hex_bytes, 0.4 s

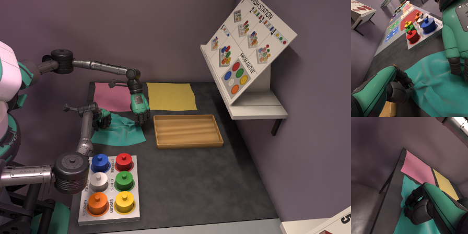R -267 900 976, 0 100 4, 13 -4 99, 7, tips 16 35 123, 21 56 125, 4 59 125, -13 54 122, -28 57 110. L -95 879 1003, 1 100 1, -37 0 93, 0, tips 16 -45 122, 21 -58 126, 4 -55 124, -12 -51 122, -28 -53 109. Base. Camera 1694, 6 64 77, 100 -10 0

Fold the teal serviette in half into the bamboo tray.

7FF806802800800800FFF80A8528028007B37FD7FE8047F97FF7CC8017FC7C17F6800800800800800800FF6800800800800800800800800800800800800800800800800800800
